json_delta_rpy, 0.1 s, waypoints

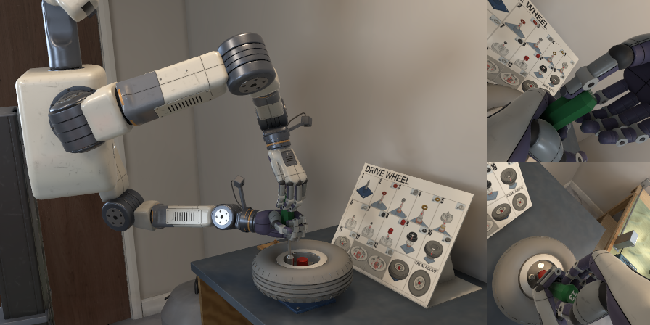R 543 -61 1107, -10 33 -94, 29 -89 -34, 26, tips 15 26 124, 21 66 126, 4 68 125, -12 61 121, -28 63 110. L 557 -116 1052, 23 -97 -4, -97 -23 6, 10, tips 15 -7 124, 19 -31 82, 6 -33 82, -9 -31 79, -19 -32 72. Base. Camera 85 -1429 1562, 24 94 -24, 96 -26 -6

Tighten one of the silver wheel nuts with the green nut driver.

{"right": {"position": {"x": -0.4, "y": 0.0, "z": 0.2}, "rotation": {"roll": -0.3, "pitch": 0.3, "yaw": -21.0}, "grip": 0.11, "thumb": {"thumb_x": 0.9, "thumb_y": 12.0, "thumb_z": -3.0}, "index": {"index_x": -0.3, "index_y": -8.9, "index_z": -2.2}, "middle": {"middle_x": 0.2, "middle_y": -3.5, "middle_z": -1.1}, "ring": {"ring_x": 0.0, "ring_y": 0.9, "ring_z": 0.0}, "little": {"little_x": 0.2, "little_y": 1.0, "little_z": 0.0}}, "left": {"position": {"x": -0.3, "y": -0.5, "z": 0.5}, "rotation": {"roll": 0.1, "pitch": -0.4, "yaw": -0.4}, "grip": 0.12, "thumb": {"thumb_x": 0.0, "thumb_y": 0.1, "thumb_z": 0.0}, "index": {"index_x": -0.1, "index_y": 0.1, "index_z": 0.1}, "middle": {"middle_x": 0.0, "middle_y": 0.3, "middle_z": 0.3}, "ring": {"ring_x": -0.1, "ring_y": -0.3, "ring_z": 0.1}, "little": {"little_x": 1.0, "little_y": -1.6, "little_z": 1.0}}, "base": {"forward": -0.7, "left": -0.2, "turn_left": 0.0}}
